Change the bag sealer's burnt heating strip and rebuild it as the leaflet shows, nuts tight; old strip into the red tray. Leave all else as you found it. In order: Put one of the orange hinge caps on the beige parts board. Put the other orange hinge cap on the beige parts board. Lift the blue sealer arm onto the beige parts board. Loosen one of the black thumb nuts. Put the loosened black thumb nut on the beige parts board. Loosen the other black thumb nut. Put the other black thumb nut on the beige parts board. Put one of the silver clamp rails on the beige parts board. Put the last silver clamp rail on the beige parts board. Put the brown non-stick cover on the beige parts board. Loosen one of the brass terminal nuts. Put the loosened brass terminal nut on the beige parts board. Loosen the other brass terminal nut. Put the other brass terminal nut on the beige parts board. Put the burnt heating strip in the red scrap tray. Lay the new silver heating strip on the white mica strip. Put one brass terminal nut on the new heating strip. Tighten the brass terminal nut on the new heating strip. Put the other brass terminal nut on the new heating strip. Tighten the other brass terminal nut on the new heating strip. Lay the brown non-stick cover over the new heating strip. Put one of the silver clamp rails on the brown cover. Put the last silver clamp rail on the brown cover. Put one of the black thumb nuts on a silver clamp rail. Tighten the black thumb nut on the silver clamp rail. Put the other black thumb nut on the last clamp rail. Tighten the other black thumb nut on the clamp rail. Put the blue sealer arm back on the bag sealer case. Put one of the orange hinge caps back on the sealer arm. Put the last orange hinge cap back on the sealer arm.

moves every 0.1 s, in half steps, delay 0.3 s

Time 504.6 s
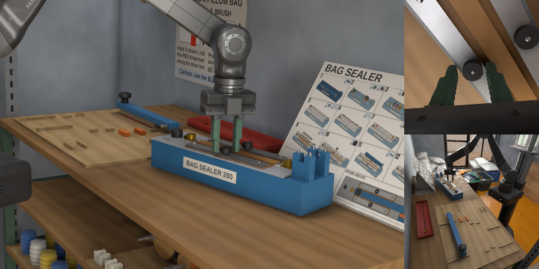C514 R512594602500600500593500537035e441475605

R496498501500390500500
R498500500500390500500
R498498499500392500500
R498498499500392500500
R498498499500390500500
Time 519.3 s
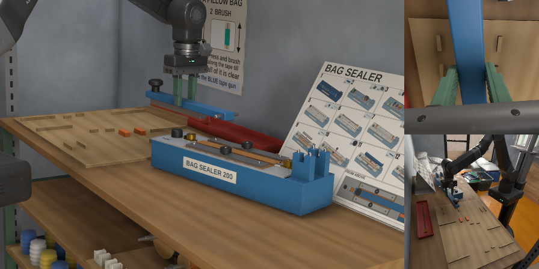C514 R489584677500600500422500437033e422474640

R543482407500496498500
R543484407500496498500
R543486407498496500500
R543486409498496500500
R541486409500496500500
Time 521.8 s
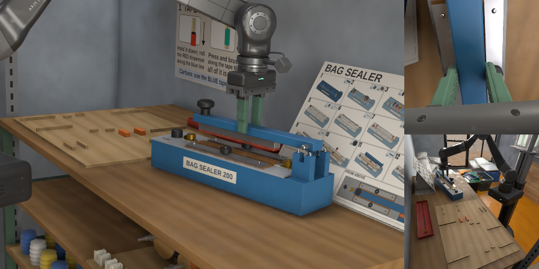C514 R524583603500600500430500428033e444477605

R498504500
R496504501
R496504499
R496504499
R498504499
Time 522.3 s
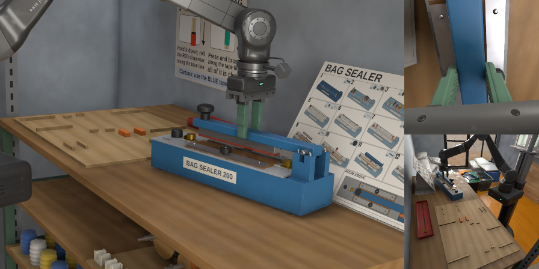C514 R524585603500600500430500428033e445478605

R498504500
R498504500
R498504500
hold
hold
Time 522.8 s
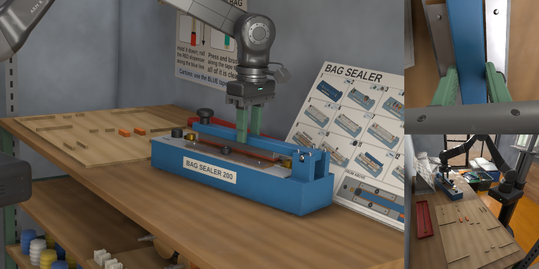C514 R524588603500600500430500428033e445479605

R496496499
hold
R496498499500502500511
hold
R498498500500500500500
hold
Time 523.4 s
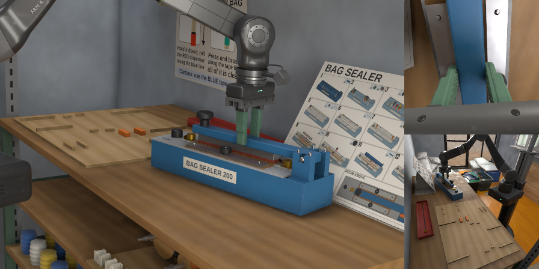C514 R524589603500600500431500428033e446480605

R496496501
R495476503
R492454508500498500500
R479438530500490500500
R464436552500480500514
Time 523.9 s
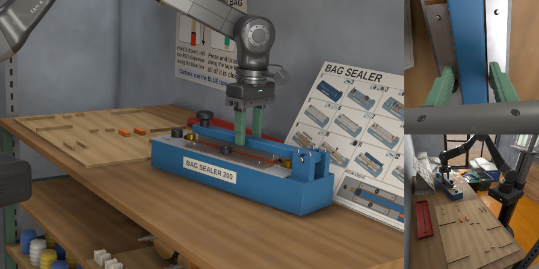C514 R524589603500600500430500428044e446480605

R452448574500472498500
R445468584500470500500
R442484589500468500500
R440492591500468500500
R440498591500468502500
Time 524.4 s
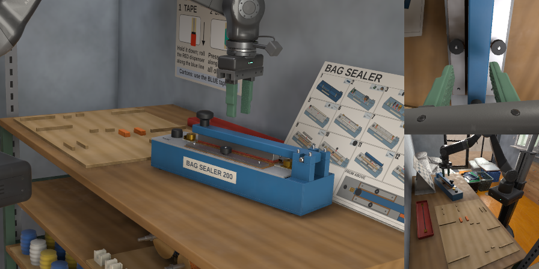C514 R517575614500600500441500419044e435471609

R440504591502468501500
R440510589502468500500
R440512589500468500500
R442516591500468500500
R442518589500468500500
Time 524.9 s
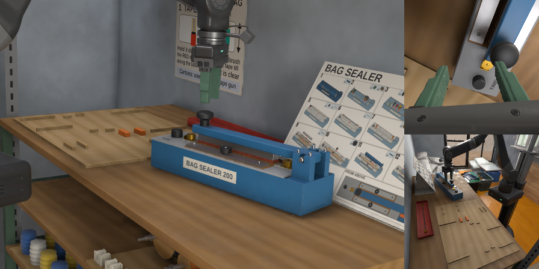C514 R501573640500600500468500405058e425466619

R442520589502468500500
R442522589502468500500
R441526587500468502500
R443528586500468502500
R445530586502470500500
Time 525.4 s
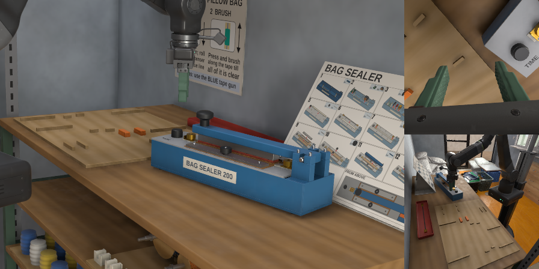C514 R485578665500600500499500400058e417466631

R445532586502470500500
R445534586502470500500
R444538582500470500500
R449542577500472500500
R456544571502474501500
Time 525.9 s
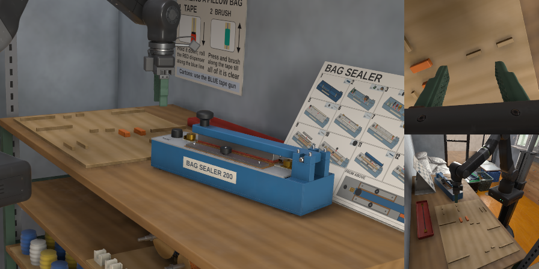C514 R470587690500600500530500404058e412471645

R467540549502482501500
R480532526500490500500
R492516510
R499504502502498500500
hold
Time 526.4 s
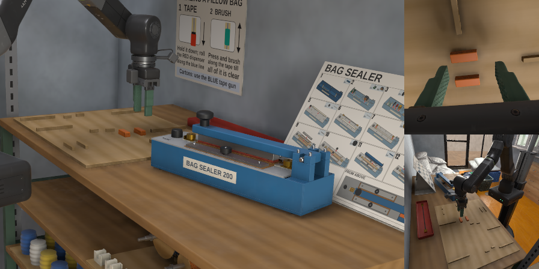C514 R457599710500600500552500415058e409480659

hold
R500516498
R498534499
R498540499
R498536499
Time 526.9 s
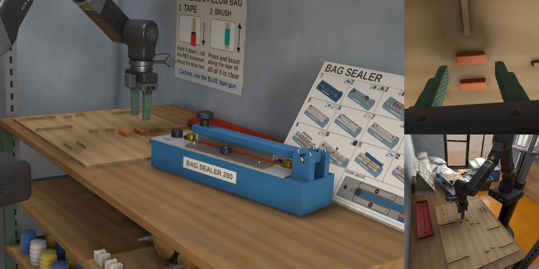C514 R456601711500600500554500416058e408481660

R497528497
R500520498
R500510498
hold
hold
